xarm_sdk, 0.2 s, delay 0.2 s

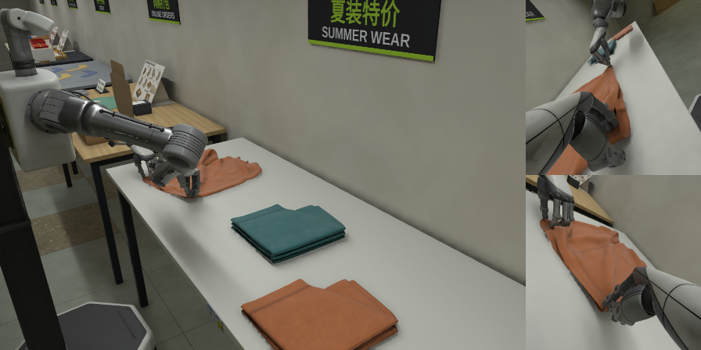R 489 -150 839, 4 3 -100, 82 57 5, 0, tips 21 60 129, 31 62 138, 5 46 130, -11 49 129. L 450 183 817, 2 -5 -100, -37 93 -5, 38, tips 14 -22 134, 25 -76 135, 7 -76 135, -11 -77 131. Base. Camera -158 -1598 1587, 52 75 -40, 81 -58 -4
right.set_servo_cartesian([488.7, -150.1, 839.4, 177.1, -0.2, 125.0])
right.set_gripper_position(0)
right.move_thumb(20.5, 59.9, 128.9)
right.move_index(30.5, 62.2, 137.8)
right.move_middle(5.4, 45.8, 129.8)
right.move_ring(-11.3, 49.2, 129.1)
left.set_servo_cartesian([449.5, 183.2, 817.3, -176.9, -0.2, -158.0])
left.set_gripper_position(309)
left.move_thumb(13.9, -22.2, 133.9)
left.move_index(24.9, -76.3, 135.4)
left.move_middle(6.5, -75.8, 135.4)
left.move_ring(-11.5, -76.5, 131.4)
base.move(0.0, 0.0, 0.0)

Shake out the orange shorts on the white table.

right.set_servo_cartesian([488.9, -150.1, 839.4, 177.1, -0.2, 125.0])
right.move_thumb(22.0, 79.2, 117.1)
right.move_index(18.5, 31.4, 124.8)
right.move_middle(5.4, 45.4, 129.6)
right.move_ring(-11.4, 49.0, 129.0)
left.set_servo_cartesian([449.6, 183.7, 816.5, -176.9, -0.2, -157.9])
left.set_gripper_position(199)
left.move_thumb(15.3, -28.2, 133.9)
left.move_index(25.0, -68.1, 135.5)
left.move_middle(6.5, -67.5, 135.4)
left.move_ring(-11.5, -68.1, 131.4)
